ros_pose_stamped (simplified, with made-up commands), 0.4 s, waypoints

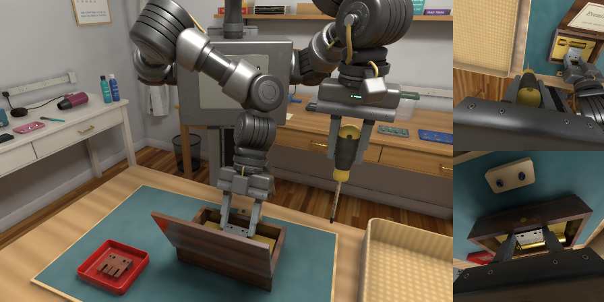R 544 8 63, 40 -17 -90, 38 93 0, 54. L 578 189 260, 0 1 -100, -44 -90 -1, 33. Camera 1002 -7 488, -88 -2 -47, -1 100 -1
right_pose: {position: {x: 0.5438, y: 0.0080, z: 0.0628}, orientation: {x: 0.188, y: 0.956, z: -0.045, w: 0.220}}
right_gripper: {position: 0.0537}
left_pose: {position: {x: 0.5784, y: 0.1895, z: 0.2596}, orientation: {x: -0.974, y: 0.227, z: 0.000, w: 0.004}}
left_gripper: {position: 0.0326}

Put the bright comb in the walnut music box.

right_pose: {position: {x: 0.5433, y: 0.0081, z: 0.0580}, orientation: {x: 0.188, y: 0.956, z: -0.045, w: 0.220}}
right_gripper: {position: 0.0456}
left_pose: {position: {x: 0.5782, y: 0.1894, z: 0.2600}, orientation: {x: -0.974, y: 0.227, z: 0.000, w: 0.004}}
left_gripper: {position: 0.0004}
